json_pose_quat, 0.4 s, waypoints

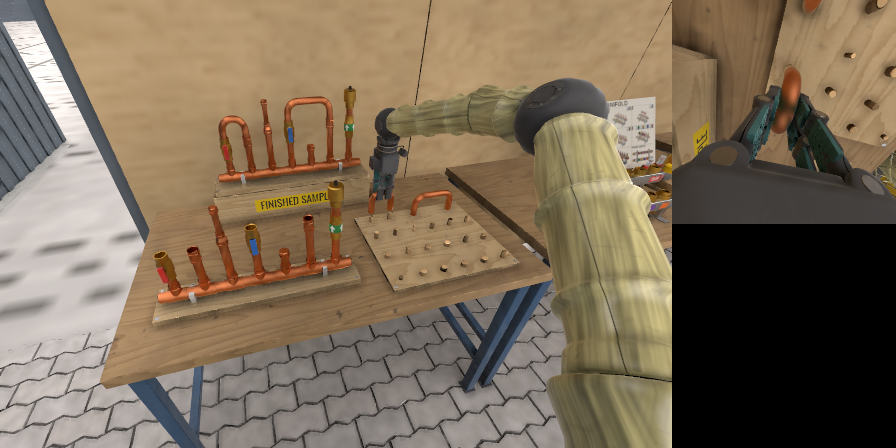R 960 -385 116, 1 1 -100, -100 -3 -1, 21. Base. Head -14 37. Camera 135 -22 651, 78 -19 -60, -24 -97 0
{"arm": {"position": [0.960, -0.385, 0.116], "rotation": [0.005, -0.718, 0.696, 0.000], "gripper": 0.021}, "base": [0.000, 0.000, 0.000], "head": [-0.243, 0.644]}

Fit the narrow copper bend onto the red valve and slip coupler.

{"arm": {"position": [0.941, -0.321, 0.156], "rotation": [0.004, -0.718, 0.696, 0.000], "gripper": 0.000}, "head": [-0.242, 0.645]}
